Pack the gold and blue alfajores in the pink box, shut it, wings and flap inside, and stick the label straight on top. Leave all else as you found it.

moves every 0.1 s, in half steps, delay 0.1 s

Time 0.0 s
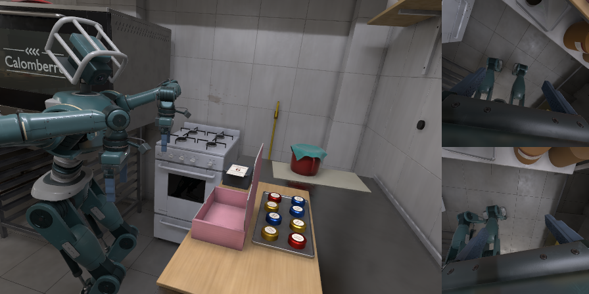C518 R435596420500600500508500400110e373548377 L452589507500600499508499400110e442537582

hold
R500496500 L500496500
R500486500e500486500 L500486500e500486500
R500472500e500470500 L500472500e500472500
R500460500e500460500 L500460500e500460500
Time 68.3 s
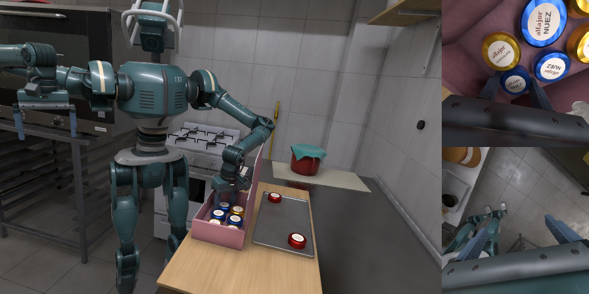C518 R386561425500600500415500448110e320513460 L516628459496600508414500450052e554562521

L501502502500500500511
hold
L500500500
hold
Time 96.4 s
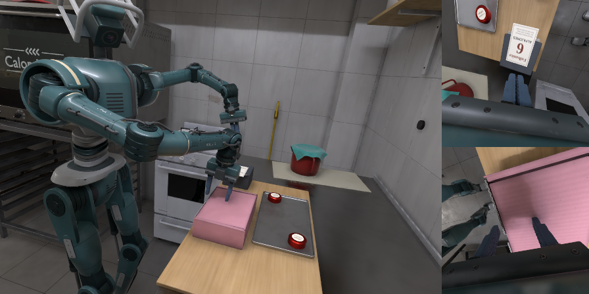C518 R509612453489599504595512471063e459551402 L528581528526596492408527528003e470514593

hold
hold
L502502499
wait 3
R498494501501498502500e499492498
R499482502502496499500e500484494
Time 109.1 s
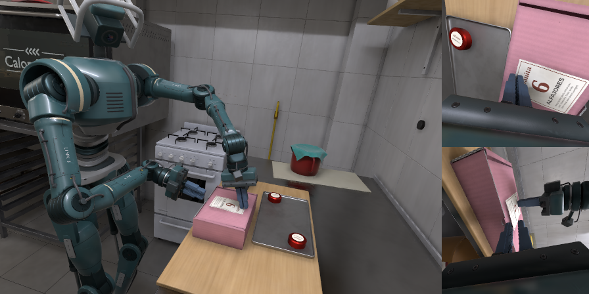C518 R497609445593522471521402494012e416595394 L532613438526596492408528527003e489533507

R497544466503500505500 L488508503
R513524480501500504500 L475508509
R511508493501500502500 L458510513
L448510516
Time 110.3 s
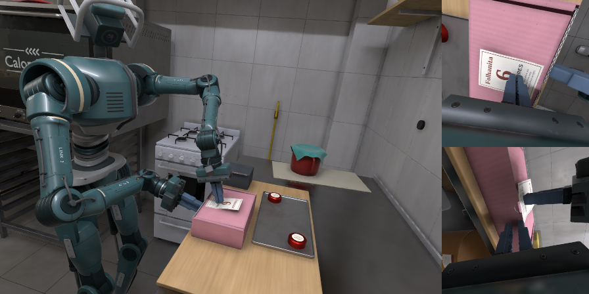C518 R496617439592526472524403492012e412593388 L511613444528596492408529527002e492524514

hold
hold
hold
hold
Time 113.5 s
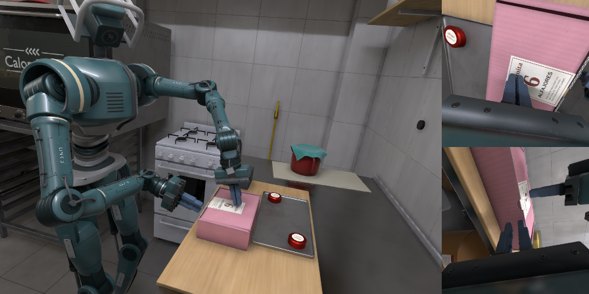C518 R497617439592526472524403492012e412594388 L527612440526596492408527527003e490530510

L504514499
L500510500
hold
hold
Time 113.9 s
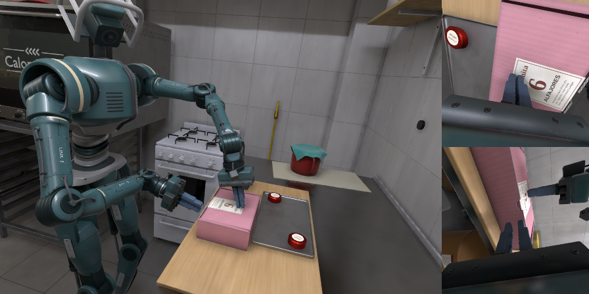C518 R497617439592526472524403492012e412593389 L529613439526596492408528527003e490532508

L498498501
L492490502
L473488507
L454490512e507468517
R500500500 L442498517
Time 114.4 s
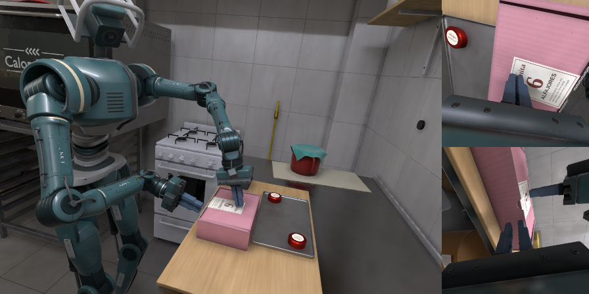C518 R497617439592526472524403492012e412594388 L527612440526596492408527527003e490530510

L442502517
L456506514
L472512510
L485516504
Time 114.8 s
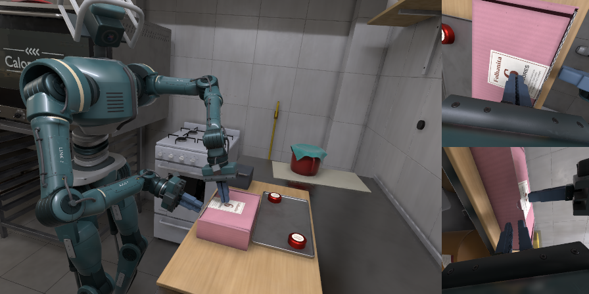C518 R497617439592526472524403492012e412593389 L515612443527596492408528527003e491524514

L494516502
hold
L500508500
hold
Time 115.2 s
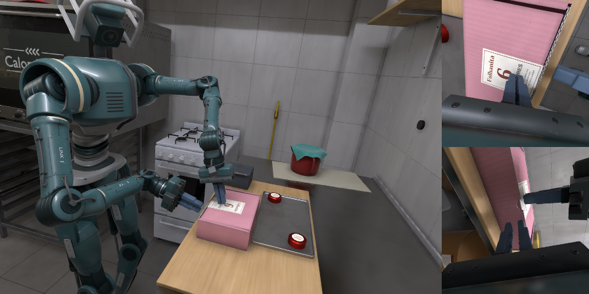C518 R497617439592526472524403492012e412593389 L513613444527596492408528527003e492525514

hold
R486496504 L500494500
R468488504500500500519 L499476502501500502507
R454474481 L499446511500500500500e500458516
R446462452500500500540 L500426525500500500523
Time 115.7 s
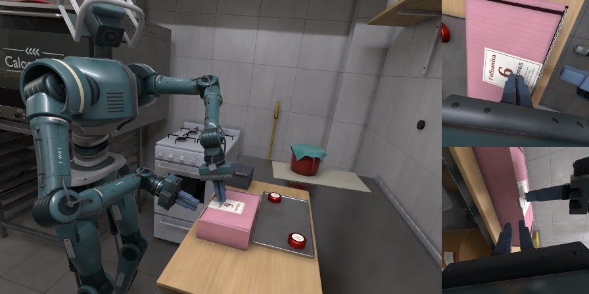C518 R492615439592526472524403492019e410594388 L513610444526596492408527527009e492524515

R448456429500500500533 L501432549
R457456416500500500540 L501446574500500500528
R462458413500500500539e452432422 L500454587
R466460418500502500539e454428429 L499458591500500500530
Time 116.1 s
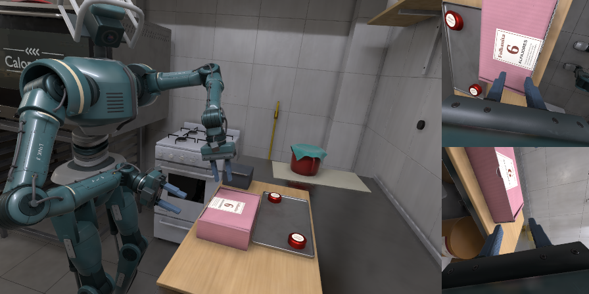C518 R482606423592526472525403492055e400586374 L514596456527596492408528527041e493513527

R475470436 L499462591
R483480459 L501462589501500502529e484468587
R491490480 L500462587
L501464581502500499518
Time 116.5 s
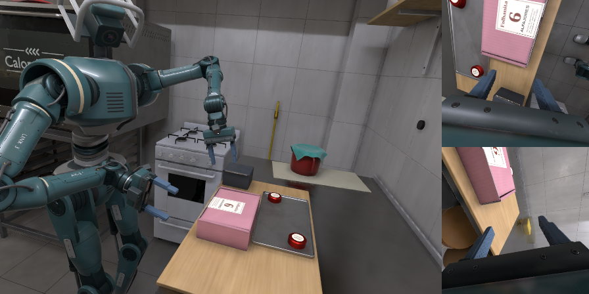C518 R476600411592526472525403492090e392573362 L513587476526596492408528527077e490505547

L499474560
L500484537
L501492518
hold
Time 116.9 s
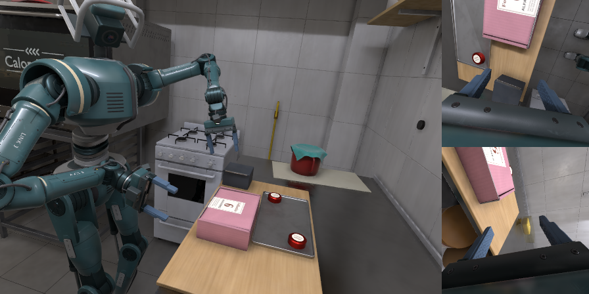C518 R476600411592526472525403492090e391572361 L513582488527596492408528527090e486502561

hold
hold
hold
hold
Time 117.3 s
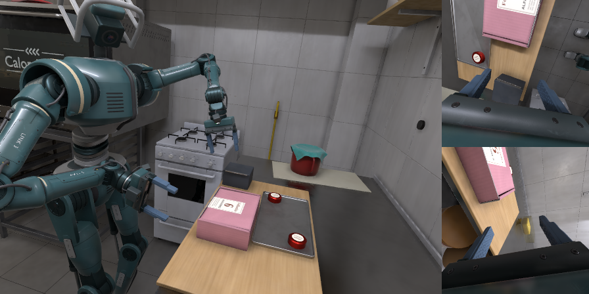C518 R476600411592526471525403492090e391572362 L513582488527596493408528527090e486502562

hold
hold
hold
hold
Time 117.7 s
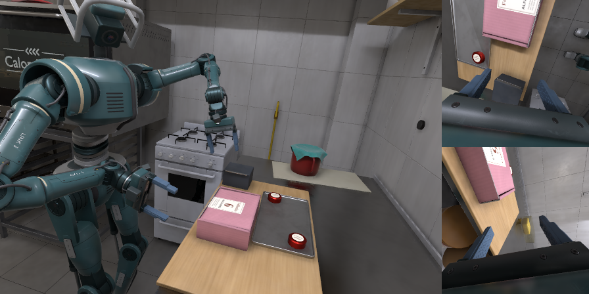C518 R476600411592526471525403492090e391572362 L513582488527596493408528527090e486502562

done
